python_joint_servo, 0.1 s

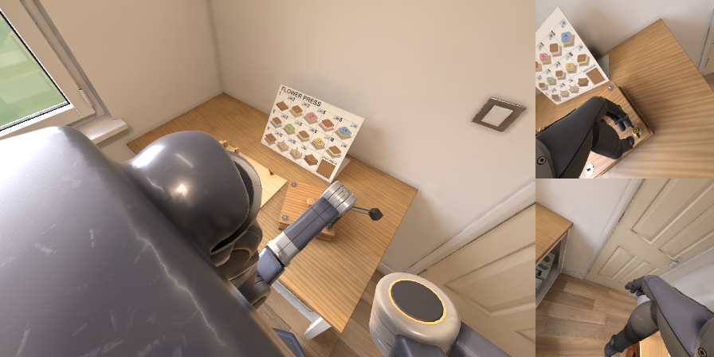R joints -46 68 81 127 -41 -98 -67, 420 -257 1135, 0 0 -100, 100 0 0, 96, tips 15 -12 123, 21 106 124, 4 106 125, -13 107 122, -28 104 102. L joints -6 7 12 96 -14 -81 29, 450 269 912, -16 -12 -98, -79 -58 20, 16, tips 15 -31 124, 24 -63 125, 7 -62 125, -10 -41 66, -22 -39 59. Torso joints 730. Base. Head 58 50. Camera 74 66 1586, 34 54 -77, 85 -53 0
right.servo_j([-0.808, 1.186, 1.406, 2.210, -0.714, -1.712, -1.168])
right.gripper.move(0.096)
right.move_thumb(0.015, -0.012, 0.123)
right.move_index(0.021, 0.106, 0.124)
right.move_middle(0.004, 0.106, 0.125)
right.move_ring(-0.013, 0.107, 0.122)
right.move_little(-0.028, 0.104, 0.102)
left.servo_j([-0.097, 0.125, 0.209, 1.680, -0.246, -1.411, 0.512])
left.gripper.move(0.016)
left.move_thumb(0.015, -0.031, 0.124)
left.move_index(0.024, -0.063, 0.125)
left.move_middle(0.007, -0.062, 0.125)
left.move_ring(-0.010, -0.041, 0.066)
left.move_little(-0.022, -0.039, 0.059)
torso.move(0.730)
base.move(0.000, 0.000, 0.000)
head.move(1.010, 0.873)

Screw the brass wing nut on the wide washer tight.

left.servo_j([-0.165, 0.182, 0.197, 1.616, -0.421, -1.563, 1.012])
left.move_index(0.024, -0.063, 0.126)
left.move_ring(-0.010, -0.041, 0.065)
left.move_little(-0.021, -0.040, 0.059)
